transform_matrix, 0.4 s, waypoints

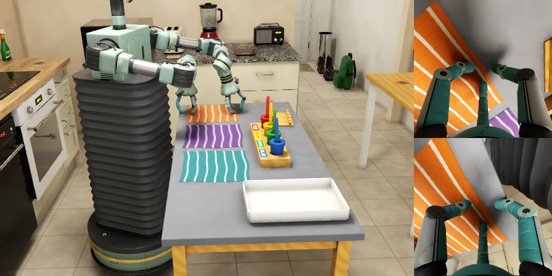R 298 123 15, 0 1 -100, -79 61 0, 50, tips 0 -33 146, 29 16 146, -29 17 146. L 516 206 18, 24 10 -97, 90 36 26, 38, tips 0 26 146, 24 -13 146, -23 -13 146. Base. Camera 1113 -1667 739, -34 85 -41, 93 36 -3
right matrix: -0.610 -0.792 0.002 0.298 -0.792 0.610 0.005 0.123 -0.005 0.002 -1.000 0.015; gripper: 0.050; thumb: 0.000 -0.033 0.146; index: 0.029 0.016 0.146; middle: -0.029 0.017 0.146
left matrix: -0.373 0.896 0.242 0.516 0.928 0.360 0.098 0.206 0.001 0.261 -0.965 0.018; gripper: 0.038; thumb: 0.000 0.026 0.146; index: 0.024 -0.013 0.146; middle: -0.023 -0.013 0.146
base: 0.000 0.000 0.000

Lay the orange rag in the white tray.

right matrix: -0.612 -0.791 -0.002 0.299 -0.791 0.612 0.002 0.123 0.000 0.003 -1.000 0.013; thumb: 0.000 -0.032 0.146; index: 0.029 0.016 0.147; middle: -0.030 0.017 0.147
left matrix: -0.372 0.896 0.241 0.516 0.928 0.359 0.098 0.205 0.001 0.260 -0.966 0.016; gripper: 0.035; thumb: 0.000 0.026 0.147; index: 0.023 -0.012 0.147; middle: -0.022 -0.013 0.147
